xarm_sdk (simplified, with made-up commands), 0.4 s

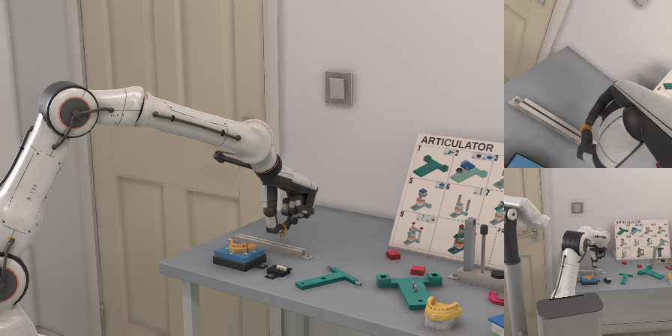R 667 -336 51, 3 -1 -100, 98 -18 3, 0, tips 24 50 155, 26 80 157, 9 64 89, -14 61 79, -31 60 73. Base. Camera -1021 -1175 692, 85 47 -25, 47 -88 -2
arm.set_servo_cartesian([666.8, -336.1, 51.3, 178.3, 0.0, 79.4])
arm.set_gripper_position(3)
arm.move_thumb(24.5, 50.3, 154.7)
arm.move_index(25.8, 80.3, 157.1)
arm.move_middle(9.1, 63.9, 89.2)
arm.move_ring(-14.2, 61.0, 79.4)
arm.move_little(-31.1, 59.5, 72.5)
base.move(0.0, 0.0, 0.0)

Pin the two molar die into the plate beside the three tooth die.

arm.set_servo_cartesian([662.0, -331.4, 56.4, 178.4, 0.4, 76.5])
arm.set_gripper_position(0)
arm.move_thumb(24.4, 55.7, 152.4)
arm.move_index(26.9, 74.1, 154.0)
arm.move_middle(9.1, 64.0, 89.2)
arm.move_ring(-14.4, 61.5, 78.9)
arm.move_little(-30.2, 58.7, 72.7)
base.move(0.1, 0.0, 0.0)
